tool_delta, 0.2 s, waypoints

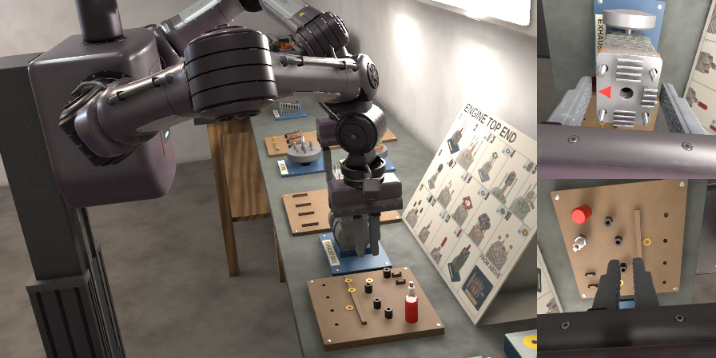R 111 502 894, 0 100 0, -100 0 -8, 12. L 112 464 1124, 0 100 0, 100 0 9, 69. Base. Camera 630, -4 38 93, 99 11 0

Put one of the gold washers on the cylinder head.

R491498507500500481509 L500500482500500500500 B500500500
